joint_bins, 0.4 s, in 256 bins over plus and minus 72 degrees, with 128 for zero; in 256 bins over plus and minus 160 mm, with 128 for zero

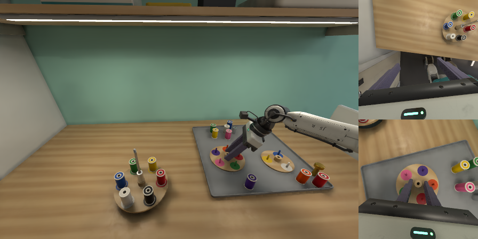R joints 67 77 -71 92 -78 65 -39, 506 -395 30, 30 35 -88, 75 -66 0, 39. L joints 146 53 -113 104 -53 105 -131, 370 269 297, 0 0 -100, 0 -100 0, 128. Torso joints 279. Base. Head -20 30. Camera 155 -31 473, 81 -29 -50, -34 -94 0

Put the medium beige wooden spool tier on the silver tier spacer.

128 128 128 128 128 128 128 32 128 128 128 128 128 128 128 255 128 128 128 128 128 128
